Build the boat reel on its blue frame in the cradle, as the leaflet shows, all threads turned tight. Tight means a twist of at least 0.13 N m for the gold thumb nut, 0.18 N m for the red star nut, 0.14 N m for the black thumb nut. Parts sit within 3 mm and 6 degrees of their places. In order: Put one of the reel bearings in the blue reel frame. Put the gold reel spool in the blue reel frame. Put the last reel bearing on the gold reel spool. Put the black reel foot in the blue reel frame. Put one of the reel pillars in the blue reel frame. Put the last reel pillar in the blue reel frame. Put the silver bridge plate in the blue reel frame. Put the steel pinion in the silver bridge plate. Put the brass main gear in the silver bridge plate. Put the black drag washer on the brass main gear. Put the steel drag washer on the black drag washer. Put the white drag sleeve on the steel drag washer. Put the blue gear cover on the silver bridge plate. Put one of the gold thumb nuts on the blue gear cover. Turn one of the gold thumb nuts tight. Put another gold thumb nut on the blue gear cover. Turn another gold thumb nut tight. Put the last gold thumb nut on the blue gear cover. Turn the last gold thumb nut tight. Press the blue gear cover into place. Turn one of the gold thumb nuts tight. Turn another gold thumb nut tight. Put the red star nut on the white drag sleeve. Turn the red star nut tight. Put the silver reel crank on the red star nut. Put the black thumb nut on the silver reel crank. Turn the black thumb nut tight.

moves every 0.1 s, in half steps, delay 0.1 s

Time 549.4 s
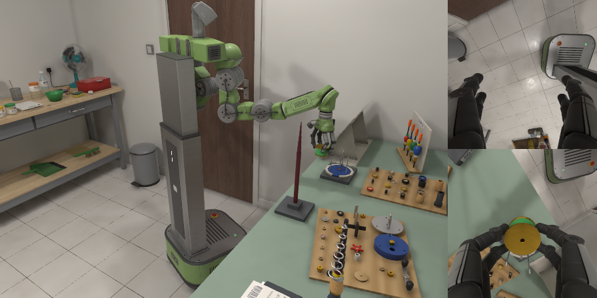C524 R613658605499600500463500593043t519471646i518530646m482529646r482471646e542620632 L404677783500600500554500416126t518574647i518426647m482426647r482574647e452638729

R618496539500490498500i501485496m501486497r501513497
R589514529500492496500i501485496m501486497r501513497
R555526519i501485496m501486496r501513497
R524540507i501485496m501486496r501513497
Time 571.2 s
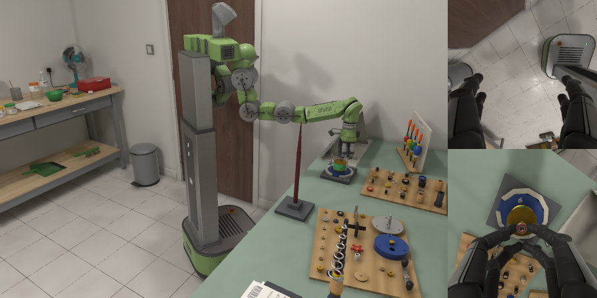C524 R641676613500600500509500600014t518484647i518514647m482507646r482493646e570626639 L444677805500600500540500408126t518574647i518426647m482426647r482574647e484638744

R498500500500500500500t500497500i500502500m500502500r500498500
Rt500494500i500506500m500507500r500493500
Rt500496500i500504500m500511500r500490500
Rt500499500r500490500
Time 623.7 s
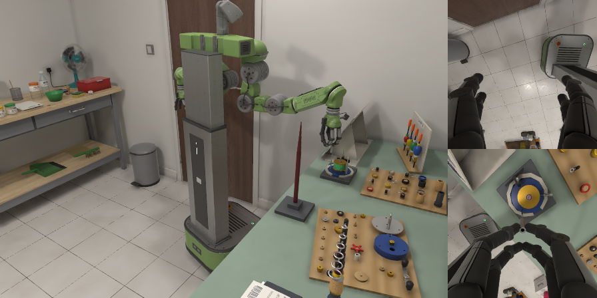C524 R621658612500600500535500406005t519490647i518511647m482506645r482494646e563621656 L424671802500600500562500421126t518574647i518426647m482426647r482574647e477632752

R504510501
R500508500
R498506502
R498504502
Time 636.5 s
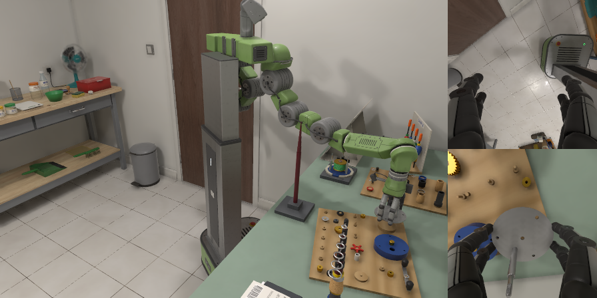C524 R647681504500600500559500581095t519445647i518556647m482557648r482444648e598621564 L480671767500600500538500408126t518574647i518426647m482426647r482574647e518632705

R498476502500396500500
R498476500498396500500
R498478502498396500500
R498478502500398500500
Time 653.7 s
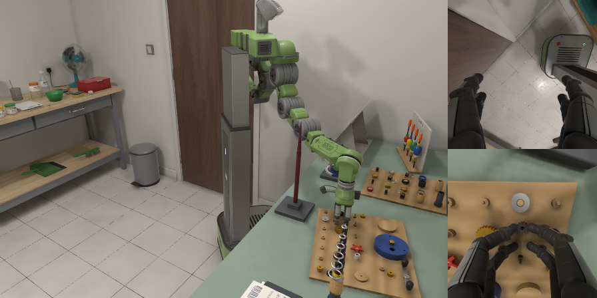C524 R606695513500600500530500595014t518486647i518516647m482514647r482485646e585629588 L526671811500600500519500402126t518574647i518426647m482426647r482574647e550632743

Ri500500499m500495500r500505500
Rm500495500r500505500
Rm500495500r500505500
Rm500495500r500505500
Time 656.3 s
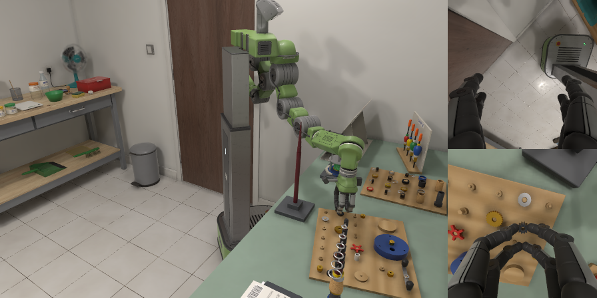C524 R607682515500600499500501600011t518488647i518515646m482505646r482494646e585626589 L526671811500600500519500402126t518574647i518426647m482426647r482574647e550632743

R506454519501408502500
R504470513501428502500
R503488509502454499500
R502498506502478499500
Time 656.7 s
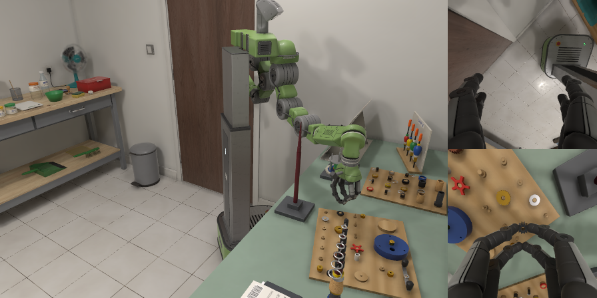C524 R609674518500600499445501584011t518488647i518515646m482505646r482494646e586626591 L526671811500600500519500402126t518574647i518426647m482426647r482574647e550632743

hold
hold
hold
B498503504
B491511516
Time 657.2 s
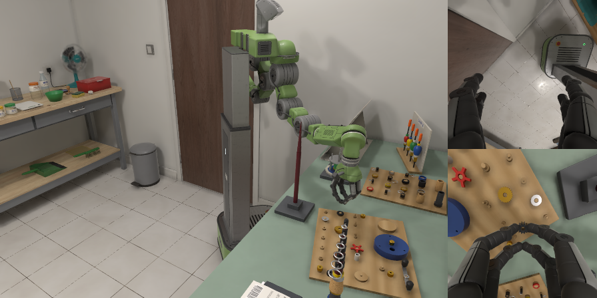C524 R609674519500600500440500580011t518488647i518515646m482505646r482494646e586626591 L526671811500600500519500402126t518574647i518426647m482426647r482574647e550632743

B482522533
B472532549
B465541561
B460545567
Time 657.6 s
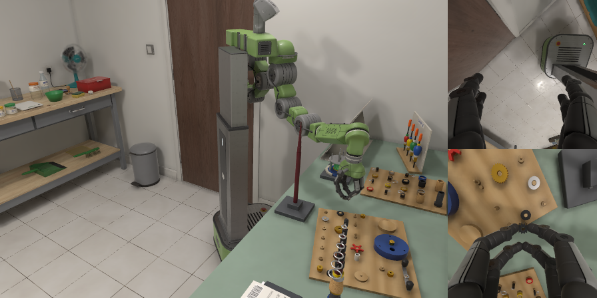C524 R618675535500600500432500573011t518488647i518515646m482505646r482494646e586626608 L504671817499600500529500404126t518574647i518426647m482426647r482574647e531632755

B460546569
B462543566
B467537557
B475528543
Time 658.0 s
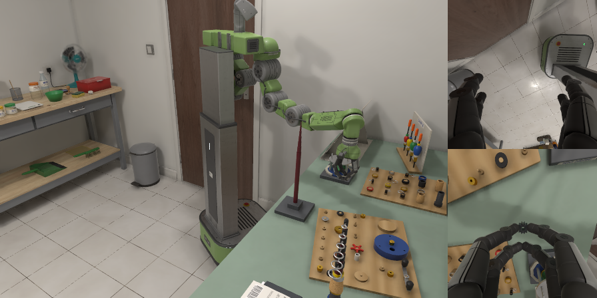C524 R625673565500600499421501561011t518488647i518515646m482505646r482494646e583626627 L464671823500600500545500411126t518574647i518426647m482426647r482574647e507632764

B485517527
hold
hold
hold
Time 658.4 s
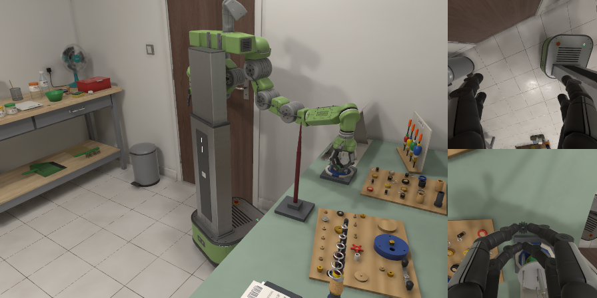C524 R627673579501600500416501554011t518488647i518515646m482505646r482494646e581626638 L444671822501600500553500415126t518574647i518426647m482426647r482574647e493632767

hold
hold
hold
hold
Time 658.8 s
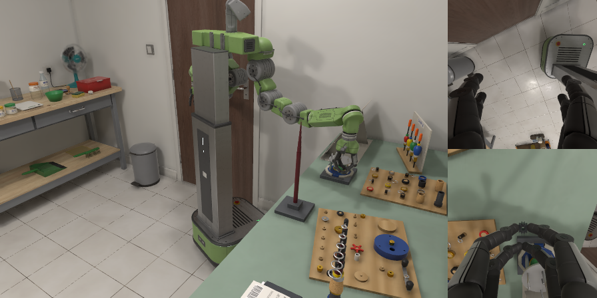C524 R629674578500600500416500554011t518488647i518515646m482505646r482494646e581626638 L446671822500600500553500415126t518574647i518426647m482426647r482574647e493632767

hold
hold
hold
hold
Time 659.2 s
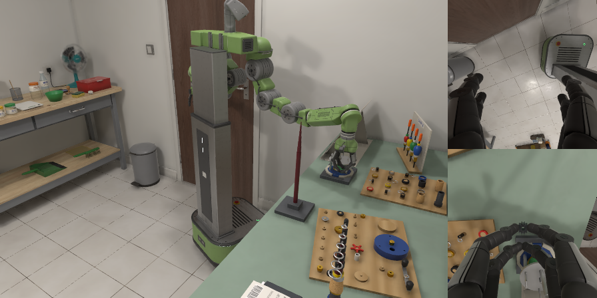C524 R628674579500600500416500554011t518488647i518515646m482505646r482494646e581626638 L445671822500600500553500415126t518574647i518426647m482426647r482574647e493632767

R498488506
R503448522
R512406545
R524398581
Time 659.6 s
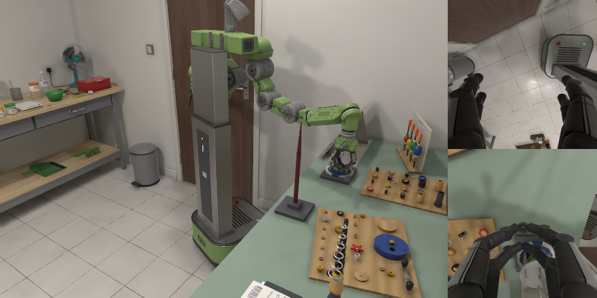C524 R628670580500600500416500554011t518488647i518515646m482505646r482494646e581625639 L445671822500600500553500415126t518574647i518426647m482426647r482574647e493632767

R535416616
R540452636
R538488634502502502500
R529534603
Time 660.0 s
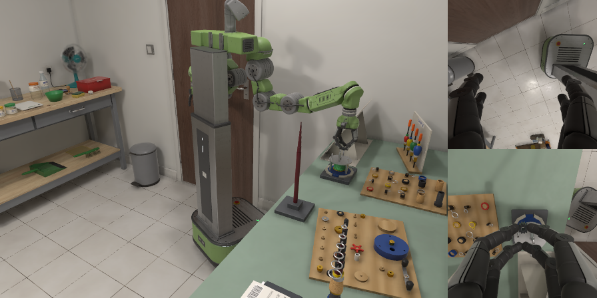C524 R635654601501600499416501554011t518488647i518515646m482505646r482494646e581617651 L445671822500600500553500415126t518574647i518426647m482426647r482574647e493632767

R519568565
R509572530
R502560510
R498544502
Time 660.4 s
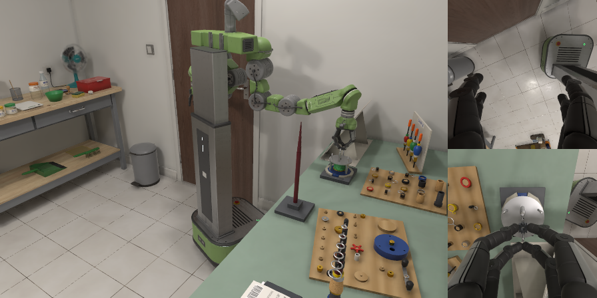C524 R639666617500600499416500554011t518488647i518515646m482505646r482494646e579626660 L445671822500600500553500415126t518574647i518426647m482426647r482574647e493632767

R498532500
R498514500
R498504502
R498498502
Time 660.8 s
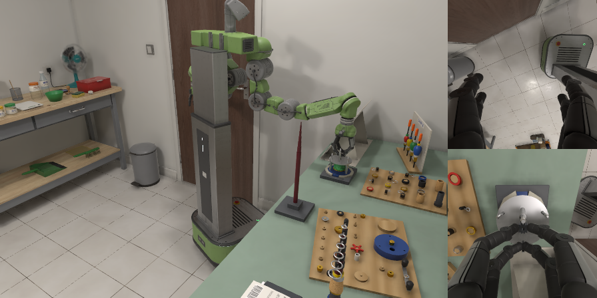C524 R639671617500600500416500554011t518488647i518515646m482505646r482494646e579629660 L445671822500600500553500415126t518574647i518426647m482426647r482574647e493632767

hold
hold
R498500502
R500504502500500498500
R500514502
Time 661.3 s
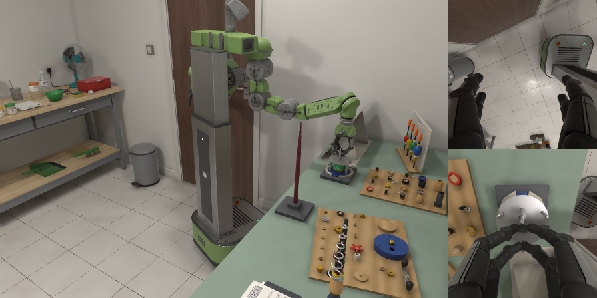C524 R639672617500600500416500554011t518488647i518515646m482505646r482494646e579629660 L445671822500600500553500415126t518574647i518426647m482426647r482574647e493632767

R498520502
R498520502t500506497i500492497m500493497r500507497
R498514502t500505498i500494498m500495498r500505498
hold
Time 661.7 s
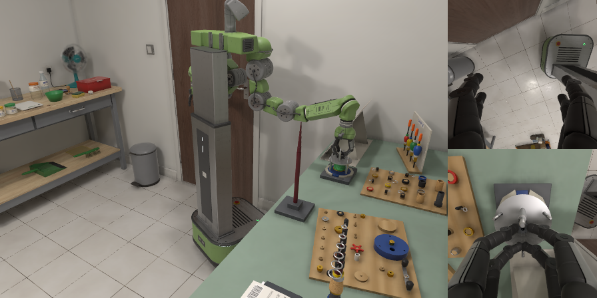C524 R639675617500600500416500554011t518488647i518515646m482505646r482494646e578631660 L445671822500600500553500415126t518574647i518426647m482426647r482574647e493632767

hold
Rm500494497r500506498
hold
Rt500504498i500495498m500495498r500505498
Rt500502499i500498499m500498499r500502499
Rt500499500i500501500m500501500r500499500
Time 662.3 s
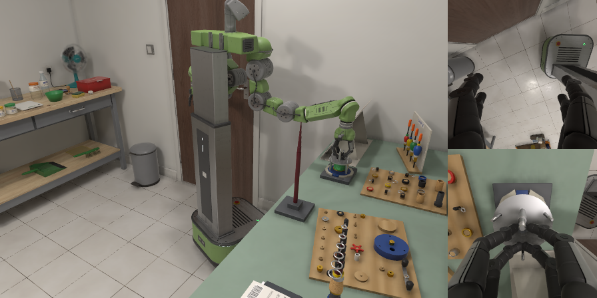C524 R639676617500600500416500554012t518487647i518515646m482506646r482493646e578632660 L445671822500600500553500415126t518574647i518426647m482426647r482574647e493632767

Rt500499500m500501500
Rt500498500i500502500m500502500r500498500
Rt500498500i500503500m500503500r500497500
Rt500495500i500505500m500507500r500493500
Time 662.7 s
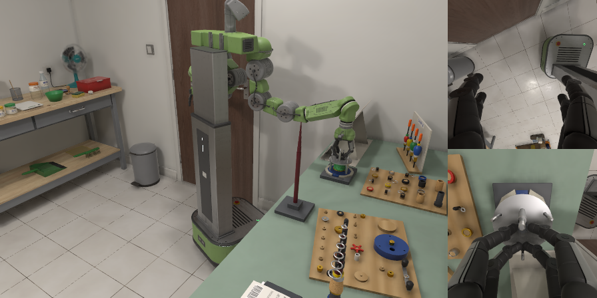C524 R639676617500600500416500554015t518485647i518517646m482507646r482492646e578632661 L445671822500600500553500415126t518574647i518426647m482426647r482574647e493632767

Rt500497499m500510500r500491500
Ri500502500
Ri500499501
Ri500497500
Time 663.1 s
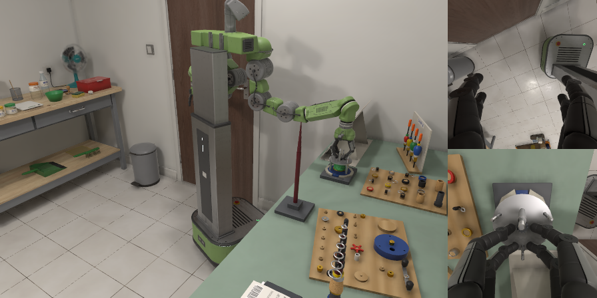C524 R639676617500600500416500554023t518482646i518521646m482516646r482483646e578632661 L445671822500600500553500415126t518574647i518426647m482426647r482574647e493632767

hold
Rt500500501i500498500
hold
hold
R500486500
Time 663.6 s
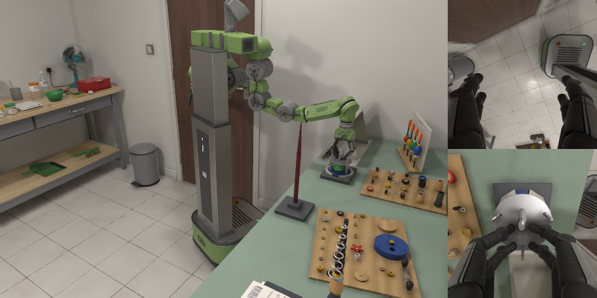C524 R639676617500600500416500554020t518482647i518518646m482518646r482482646e578632661 L445671822500600500553500415126t518574647i518426647m482426647r482574647e493632767

R500470500
R498456500
R496448502500502500500t500497499i500503500m500503500r500497500
R492438506500512500500t500494499i500506500m500506500r500494500
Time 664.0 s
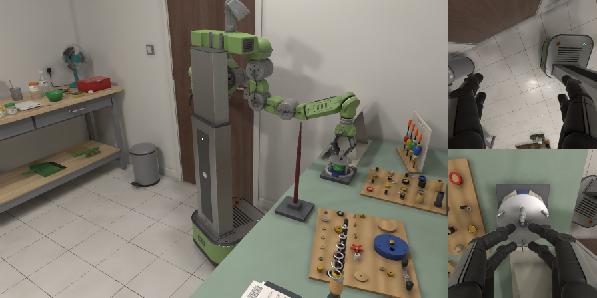C524 R639670617501600500416501554020t518482647i518518646m482518646r482482646e578629660 L445671822500600500553500415126t518574647i518426647m482426647r482574647e493632767

R485432511500526500500t500495500
R473446521500550500500
R461466528502572500500
R455484532502584502500e463488526
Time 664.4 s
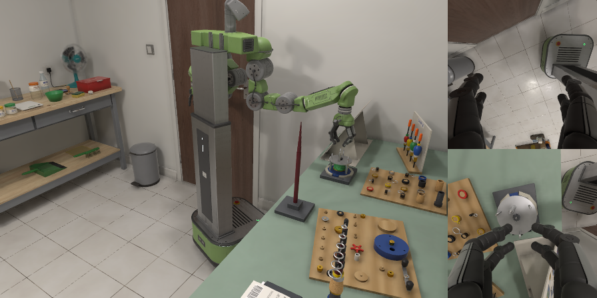C524 R634658621501600500439501579031t518476647i518524647m482524646r482477646e574619663 L445671822500600500553500415126t518574647i518426647m482426647r482574647e493632767

R457494530502584502500e467506525
R467506523500564500500
R479514515500542500500
R490512508502520502500
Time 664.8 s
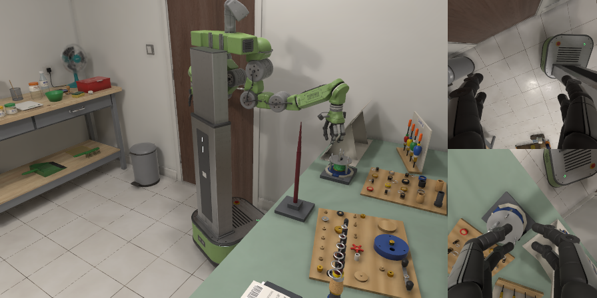C524 R627658625501600499481501598032t518476647i518524647m482524646r482476646e568621668 L445671822500600500553500415126t518574647i518426647m482426647r482574647e493632767

Re502514500
hold
hold
hold
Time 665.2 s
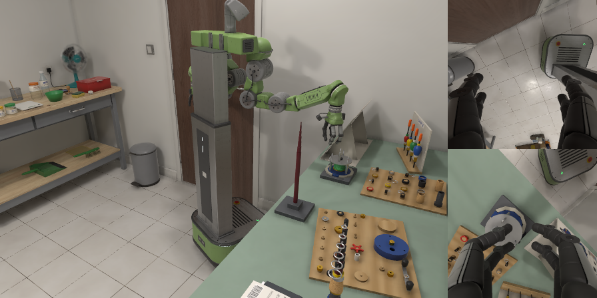C524 R627659626500600500484500599032t518476647i518524647m482524646r482476646e568621668 L445671822500600500553500415126t518574647i518426647m482426647r482574647e493632767

B496500500
B489499500
B480498500
B471497499
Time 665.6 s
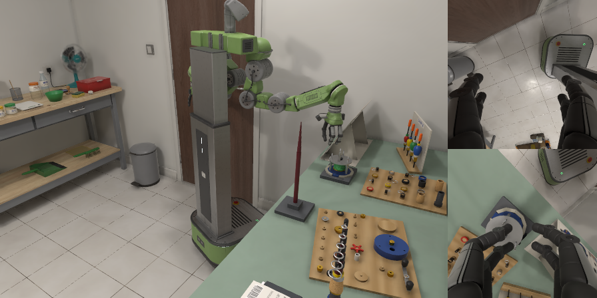C524 R625659624499600500484500599032t518476647i518524647m482524646r482476646e565621665 L443671820500600500553500415126t518574647i518426647m482426647r482574647e489632765

B463497499
B456496499
B450495500
B444494499
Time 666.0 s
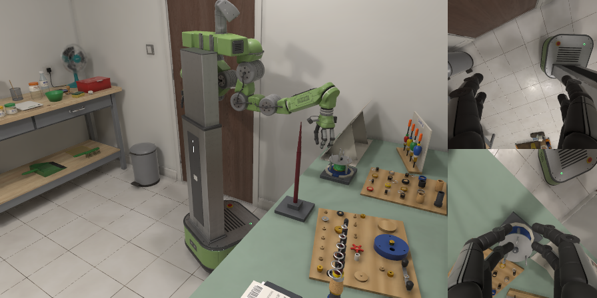C524 R612659614500600500484500599032t518476647i518524647m482524646r482476646e554621658 L430671811500600500552500415126t518574647i518426647m482426647r482574647e480632757

B440494499
B436494499
B433494499
B431494499
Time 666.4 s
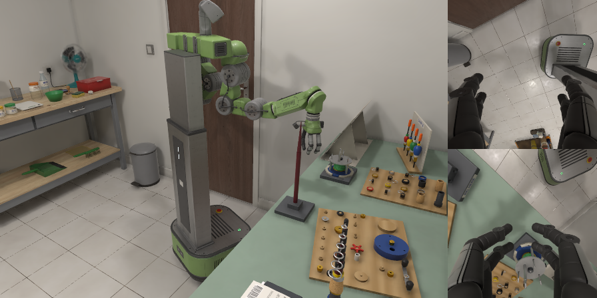C524 R591659598500600500484500599032t518476647i518524647m482524646r482476646e535621643 L410671796500600500552500415126t518574647i518426647m482426647r482574647e460632742

B430493499
B430493499
B431493499
B434494499
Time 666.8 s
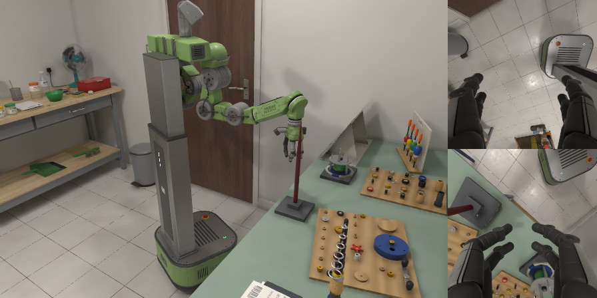C524 R564659578500600500485500599032t518476647i518524647m482524646r482476646e506621621 L384671776500600500552500415126t518574647i518426647m482426647r482574647e431632720

B437494499
B441495499
B446495499
B452495499
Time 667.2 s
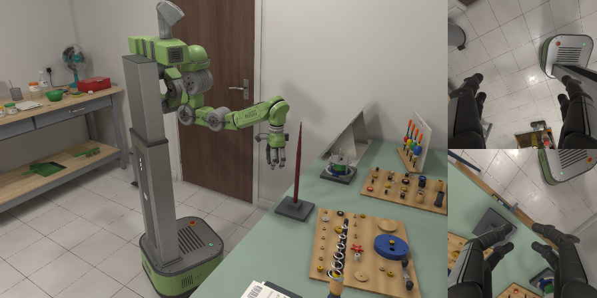C524 R544659562500600500485500599032t518476647i518524647m482524646r482476646e485621605 L364671761500600500552500414126t518574647i518426647m482426647r482574647e411632706

B459496499
B466497499
B474498499
B483498500
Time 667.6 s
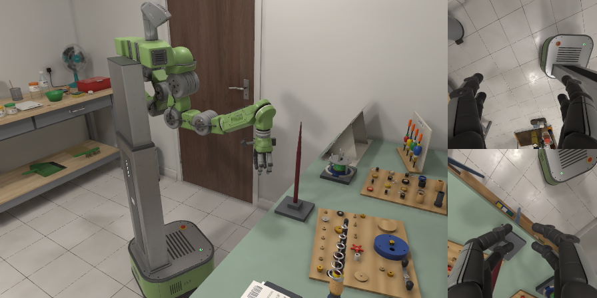C524 R532659554500600500485500599032t518476647i518524647m482524646r482476646e475621598 L353671753500600500551500414126t518574647i518426647m482426647r482574647e401632698

B491499500
B497496500
B498489500
B495478501
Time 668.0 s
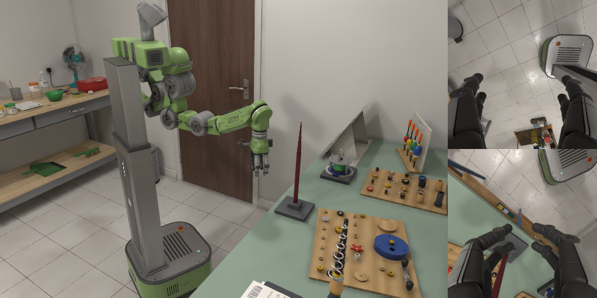C524 R530659551500600500485500599032t518476647i518524647m482524646r482476646e471621594 L351671751500600500551500414126t518574647i518426647m482426647r482574647e398632695

B492466501
B490456500
B488449500
B487444500
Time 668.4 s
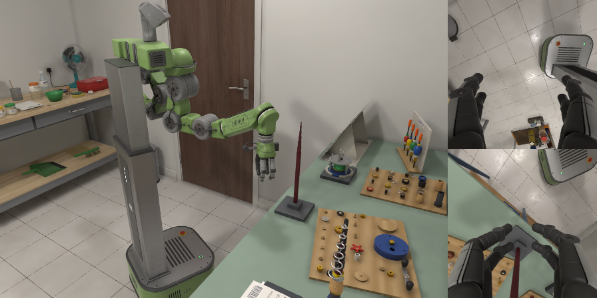C524 R535659537500600500485500599032t518476647i518524647m482524646r482476646e476621582 L356671736500600500552500414126t518574647i518426647m482426647r482574647e402632683

B487440501
B487440501
B487442501
B488446501
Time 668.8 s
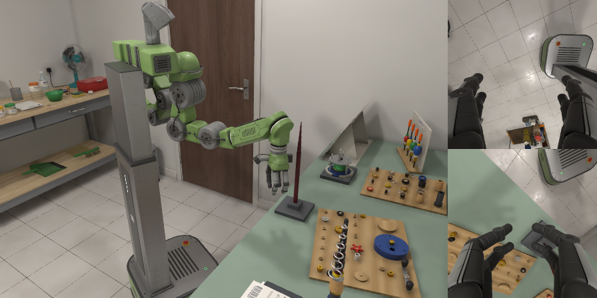C524 R545659510500600500485500599032t518476647i518524647m482524646r482476646e486621553 L365671709500600500552500414126t518574647i518426647m482426647r482574647e411632653

B490453501
B491461500
B493471500
B496481500
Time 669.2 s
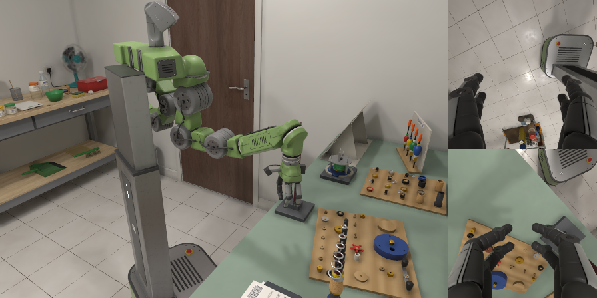C524 R550659494500600501485499599032t518476647i518524647m482524646r482476646e490621540 L370670693500600500552500414126t518574647i518426647m482426647r482574647e416632640

hold
hold
hold
hold
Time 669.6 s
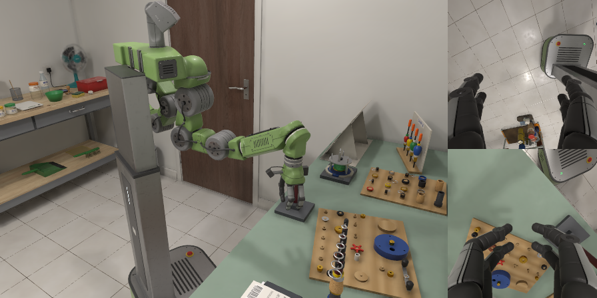C524 R551659492500600500485500599032t518476647i518524647m482524646r482476646e492621535 L371671690500600500552500414126t518574647i518426647m482426647r482574647e417632635

hold
hold
hold
hold
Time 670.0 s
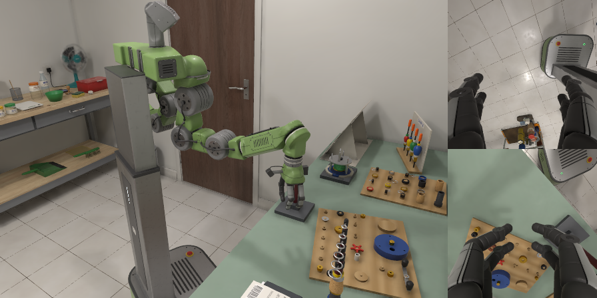C524 R551659492500600500485500599032t518476647i518524647m482524646r482476646e492621535 L371671690500600500552500415126t518574647i518426647m482426647r482574647e418632635

hold
R500498504500502500500
R516500505500512500500
R538506505500528500500
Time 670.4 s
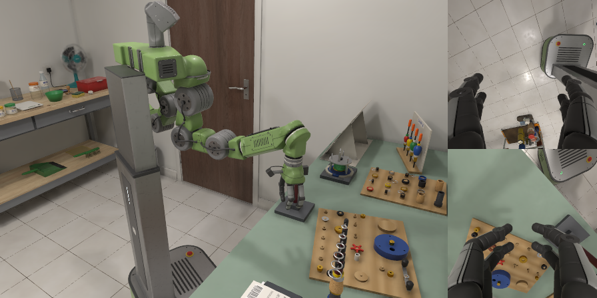C524 R552659493500600500488500599032t518476647i518524647m482524646r482476646e493621535 L371671690500600500552500415126t518574647i518426647m482426647r482574647e418632635

R574526509500556500500
R606546512500580500500e569508482 Le500498500
R627556517498596498500e587504481 Le500496500
R635558519498604498500e595494483 Le500496500
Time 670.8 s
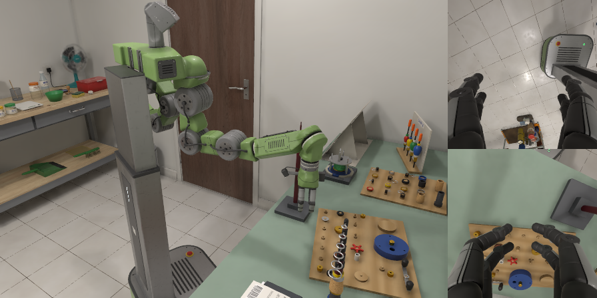C524 R568666495499600501530500595032t518476647i518524647m482524646r482476646e502621532 L371671690500600500552500415126t518574647i518426647m482426647r482574647e418632635

R633560519498602498500
R621566518498594496500
R590572513498572496500
R556568508498546496500
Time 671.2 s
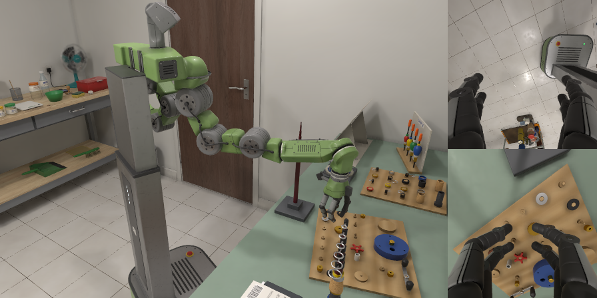C524 R595679498498600501584501554032t518476647i518524647m482524646r482476646e522617529 L371671690500600500552500415126t518574647i518426647m482426647r482574647e418632635

R526542505498522496500
R506514502
R498500500
hold
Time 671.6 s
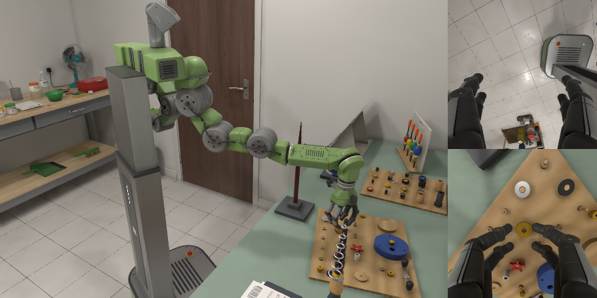C524 R600687499499600500591501542032t518476647i518524647m482524646r482476646e529617528 L371671690500600500552500415126t518574647i518426647m482426647r482574647e418632635

hold
hold
hold
R500504502e502490500
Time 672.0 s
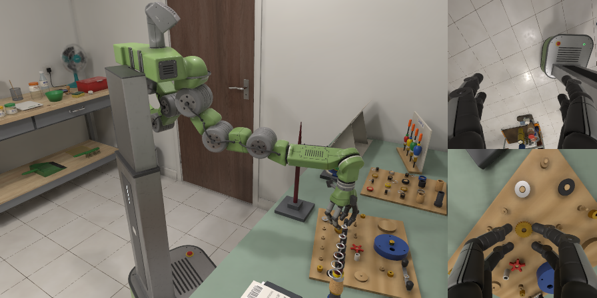C524 R600687499500600500591500542032t518476647i518524647m482524646r482476646e529617528 L371671690500600500552500415126t518574647i518426647m482426647r482574647e418632635

R502514504
R502524504
R500530502
R498526502
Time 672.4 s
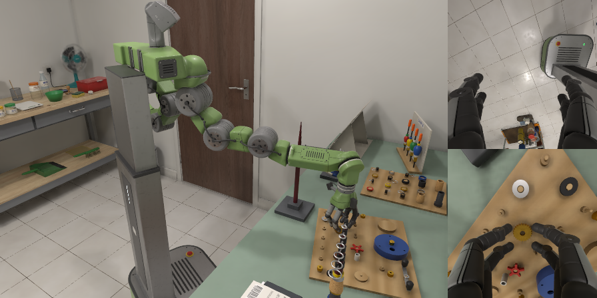C524 R601691500500600500591500542032t518476647i518524647m482524646r482476646e530617528 L371671690500600500552500414126t518574647i518426647m482426647r482574647e418631635

R498516500t500503500i500497500m500498500r500502500
R496508500t500505500i500495500m500496500r500504500
Rt500505500
Rt500505500i500495500m500496500r500504500
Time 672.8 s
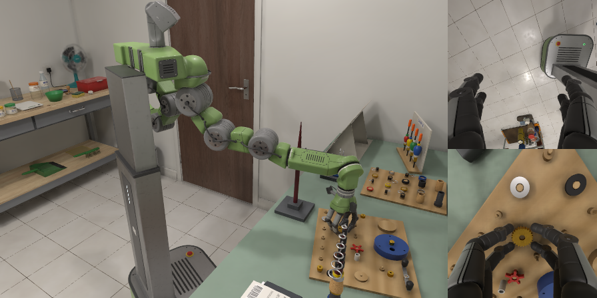C524 R601695500500600500591500542025t518480647i518521647m482522646r482479646e530618528 L371671690500600500552500415126t518574647i518426647m482426647r482574647e418631635

Rt500505500i500495500m500496500r500504500
Rt500505500i500495500m500496500r500504500
Rt500505500i500495500m500496500r500504500
Rt500501500i500495500m500501500r500504500
